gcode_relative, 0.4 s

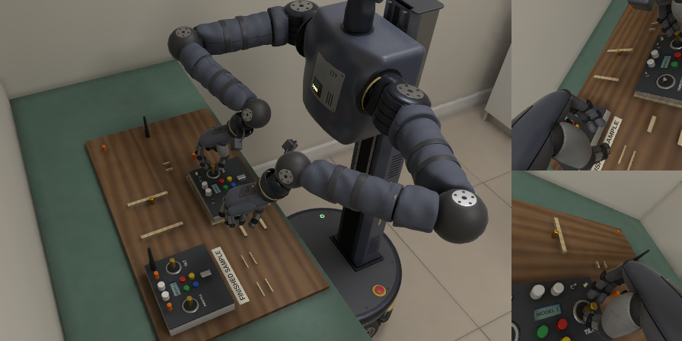R 424 -54 73, 6 -3 -100, 74 -67 7, 18, tips 15 30 125, 24 63 126, 6 63 125, -10 41 63, -22 40 56. L 456 214 139, 0 0 -100, -81 59 0, 23, tips 15 -28 125, 23 -66 126, 7 -66 125, -10 -40 66, -22 -39 60. Base. Camera 764 894 1018, -32 -64 -69, -90 44 1

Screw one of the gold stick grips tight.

T1 G91 G1 X0.8 Y0.1 Z-0.2 A1.2 B1.8 C18.7 S17.3
T1 M100 (ring) 0.1 0.1 2.6
T1 M100 (little) 0.7 -0.3 2.4
T2 G91 G1 X0.0 Y0.0 Z0.0 A0.0 B0.0 C0.0 S22.5
